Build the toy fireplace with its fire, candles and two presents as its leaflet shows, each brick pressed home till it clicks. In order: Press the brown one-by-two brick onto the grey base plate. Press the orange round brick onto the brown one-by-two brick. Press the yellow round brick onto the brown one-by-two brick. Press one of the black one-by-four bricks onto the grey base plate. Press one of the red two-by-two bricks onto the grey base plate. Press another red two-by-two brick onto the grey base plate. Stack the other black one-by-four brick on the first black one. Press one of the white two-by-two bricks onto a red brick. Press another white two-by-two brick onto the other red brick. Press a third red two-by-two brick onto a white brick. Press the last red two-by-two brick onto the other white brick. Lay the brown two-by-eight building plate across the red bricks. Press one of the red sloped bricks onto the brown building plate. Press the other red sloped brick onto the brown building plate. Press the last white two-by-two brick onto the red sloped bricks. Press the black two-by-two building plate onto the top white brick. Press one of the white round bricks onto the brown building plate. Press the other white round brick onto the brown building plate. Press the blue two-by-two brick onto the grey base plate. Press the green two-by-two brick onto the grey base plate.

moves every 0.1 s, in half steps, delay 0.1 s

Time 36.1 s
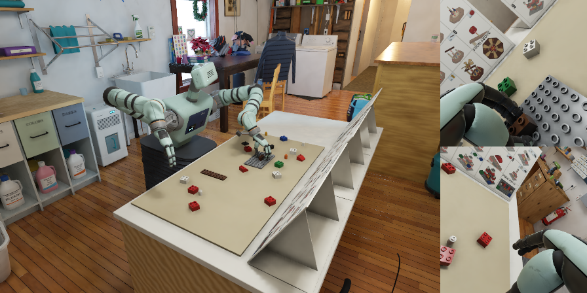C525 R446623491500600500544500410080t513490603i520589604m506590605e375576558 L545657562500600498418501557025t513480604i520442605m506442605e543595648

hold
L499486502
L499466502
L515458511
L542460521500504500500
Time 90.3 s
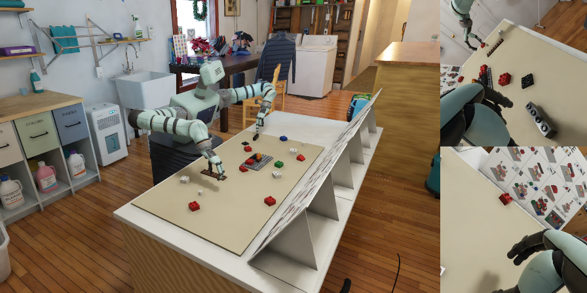C525 R486647497500600501561500421046t513510604i520569606m505569605e402598544 L551646636500600500544500590055t513507604i513415605m505463562e569608729

R441494428498512499500
R454496447497510500500
R469496465499508502500
R485496484
hold
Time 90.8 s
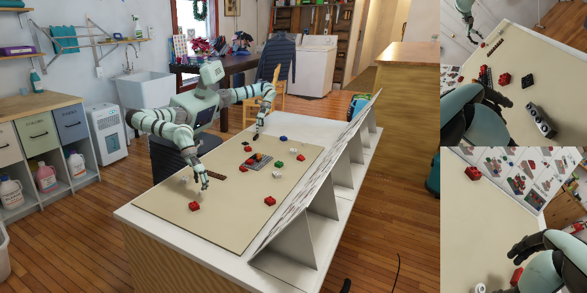C525 R475647483500600501555501416046t513510604i520569606m505569605e401598545 L551646636500600500544500590055t513507604i513415605m505463562e569608729

hold
hold
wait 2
R500494503
hold
R500496503
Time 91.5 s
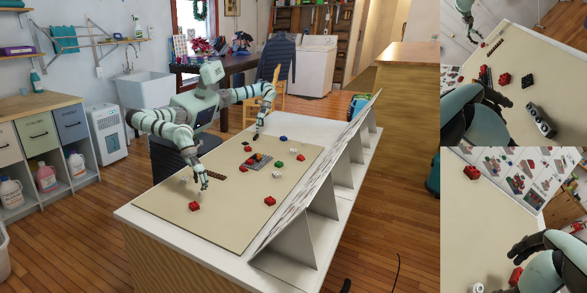C525 R475647483500600500554500416046t513510604i520569606m505569605e401598545 L551646636500600500544500590055t513507604i513415605m505463562e569608729

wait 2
B500499500
B499490500
B498476499
B497464498
B496461498
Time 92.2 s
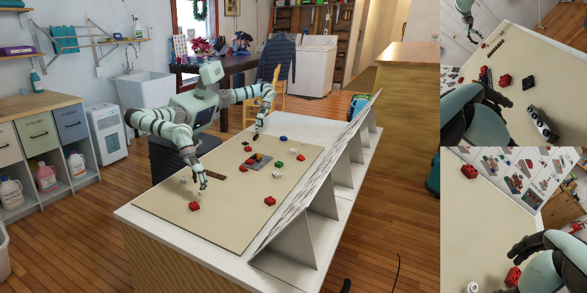C525 R472646479499600500554500416046t513510604i520569606m505569605e395598538 L548647631500600499544501590055t513507604i513415605m505463562e563608720

B497468499
L503498507500498500500 B499482499
hold
L508502513499500502500
L501498506
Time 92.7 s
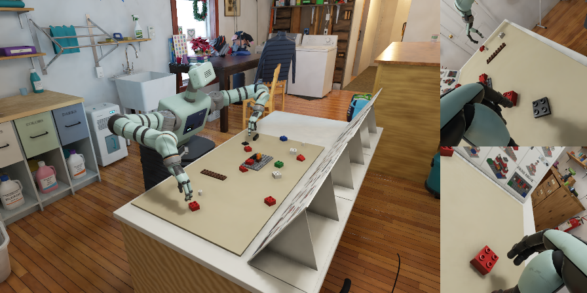C525 R463647469500600500554500416046t513510604i520569606m505569605e389598531 L540647621500600500544500590055t513507604i513415605m505463562e558608714

hold
hold
hold
hold
hold
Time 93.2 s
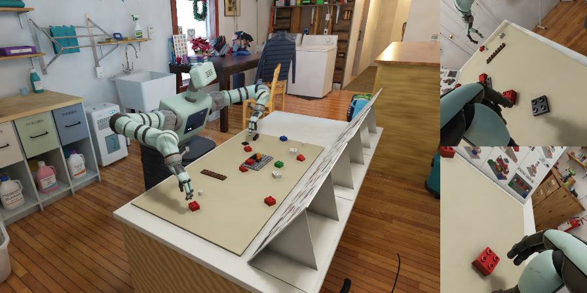C525 R463647468500600500554500416046t513510604i520569606m505569605e389598531 L540646620500600500544500590055t513507604i513415605m505463562e558608713

hold
R514510495
R529524491
R533532492
R527536493t500504500i500497500m500497500
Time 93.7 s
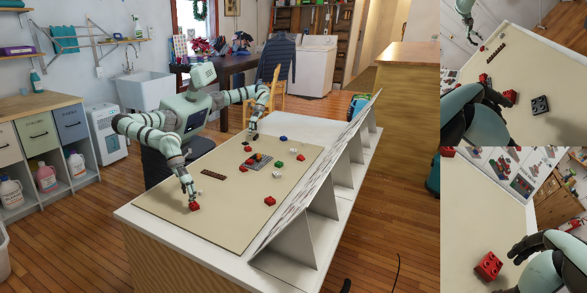C525 R467651467500600500554501416046t513510604i520569606m505569605e394600528 L540646621500600500544500590055t513507604i513415605m505463562e558608713

R515532496t500506500i500495500m500495500
R504526501m500495500
R499512502t500504500i500495500m500495500
Rt500504500i500494500m500495500
Rt500504500i500494500m500495500
